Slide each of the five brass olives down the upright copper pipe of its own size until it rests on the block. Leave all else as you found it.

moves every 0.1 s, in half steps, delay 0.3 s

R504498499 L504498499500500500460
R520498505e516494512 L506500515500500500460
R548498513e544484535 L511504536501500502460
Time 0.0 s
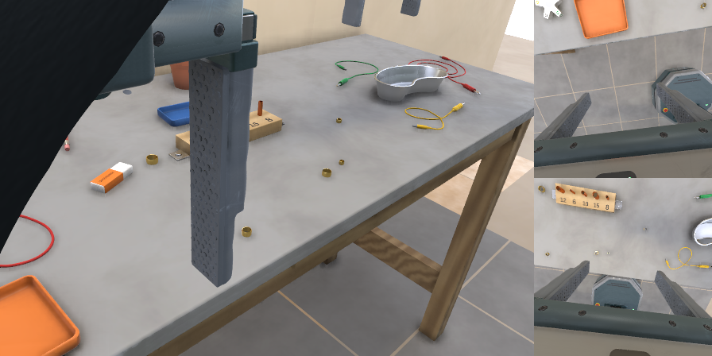C531 R544533414500600500573500568128e620500425 L484544285500600500573500568128e514513215

R578496525e580470558 L518510568501500502460
R601498531e601458566 L526516595501500502460
R614498533e615446564 L531522612502500501481
R618498534e627436556 L531526618
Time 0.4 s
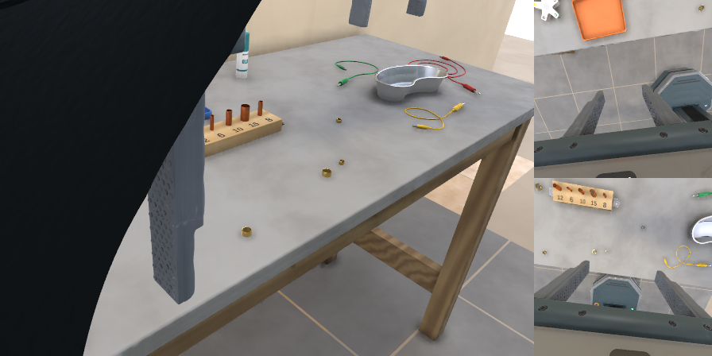C531 R547533415500600500573500568128e623499427 L484545289500600500573500568059e513513216

R620498533e629438548 L531528618502500501500
R620496533e623458543 L531530618502500501500
R620498531e614484541 L531532618503500503500
R620498533 L531536618
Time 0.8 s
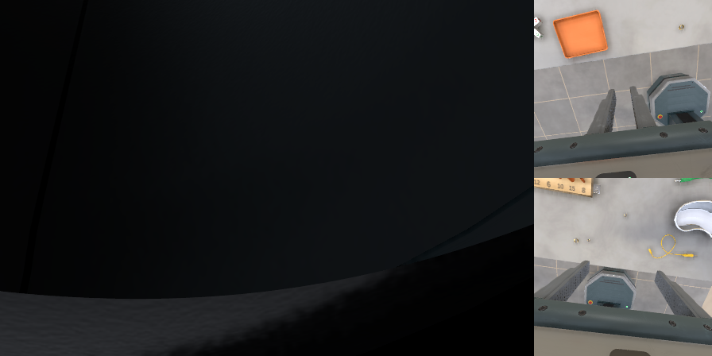C531 R566533421500600501573500568128e643491438 L489549307499600501573500568029e509510227

R611498530 L530540616
R596498528e586504525 L529544614504500501500
R568498518e562498513 L528548610
R538498510e535494504 L527556607505502503500
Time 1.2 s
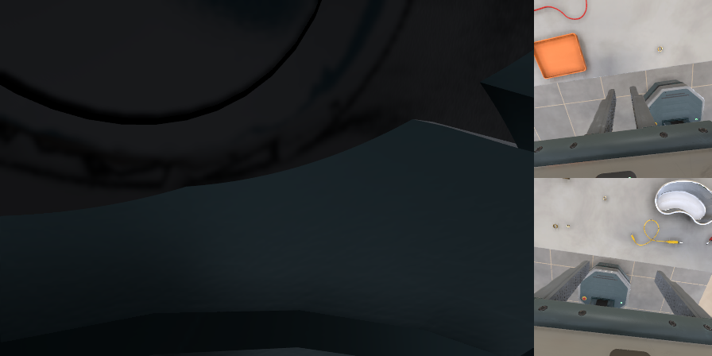C531 R586533426499600500573500568128e664486446 L494555328498600501573501568029e504507242

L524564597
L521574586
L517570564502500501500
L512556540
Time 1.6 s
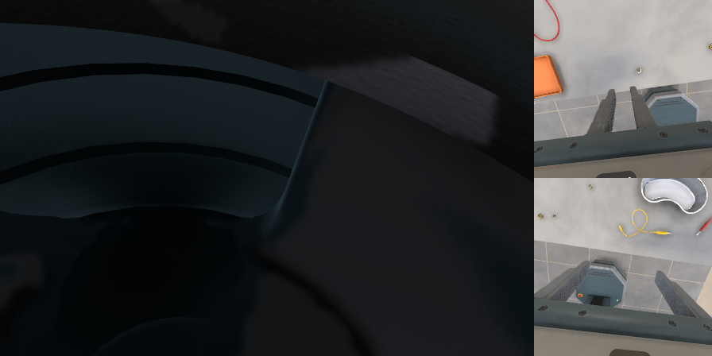C531 R596533429500600500573500568128e677486449 L498564346497600502573500568029e501508259

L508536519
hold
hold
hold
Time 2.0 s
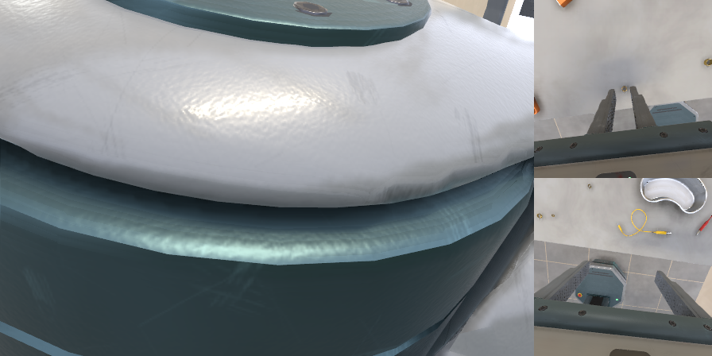C531 R596533430500600500573500568128e677485449 L501575357497600503573500568029e500513270

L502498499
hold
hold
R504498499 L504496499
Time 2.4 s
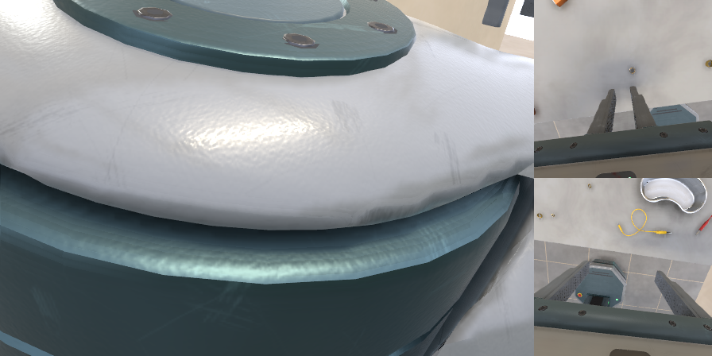C531 R596532429500600500573500568128e677485449 L501577358497600504573500568029e500514270

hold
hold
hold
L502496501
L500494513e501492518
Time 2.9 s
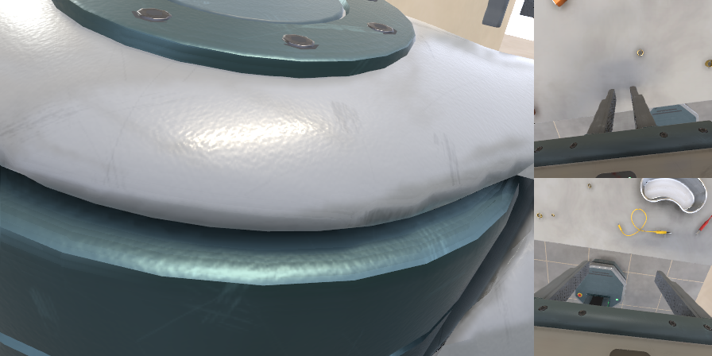C531 R597532429500600500573500568128e677485449 L501577358497600504573500568029e500514270

L496490530
R504498499 L490490557
L485494577501500502500
L482500589
L484504586
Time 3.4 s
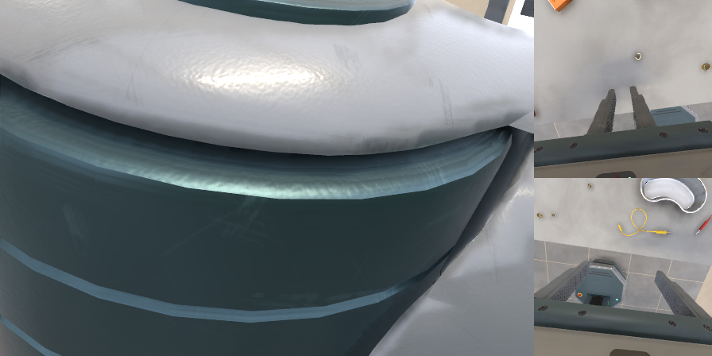C531 R597532429500600500573500568128e677485449 L501576361497600504573500568029e500513272

L488508564
L493512540
L497510518
hold
